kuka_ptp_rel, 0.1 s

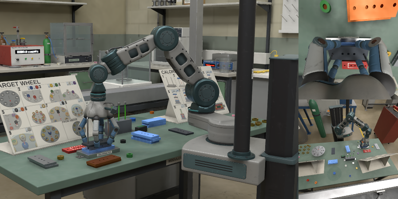R joints 28 -75 30 95 0 56 16, 493 226 911, 0 0 -100, 86 52 0, 71, tips 0 -41 156, 40 0 157, 0 49 157, -47 0 157. Torso joints 582. Base. Camera -549 1473 1342, 54 -83 -16, -84 -55 1

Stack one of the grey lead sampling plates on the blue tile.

GRIP(72.7)
SET_thumb({thumb_x 0.0, thumb_y -3.3, thumb_z 0.0})
SET_index({index_x 3.3, index_y 0.0, index_z 0.1})
SET_middle({middle_x 0.0, middle_y 1.2, middle_z 0.0})
SET_ring({ring_x -2.2, ring_y 0.0, ring_z 1.0})
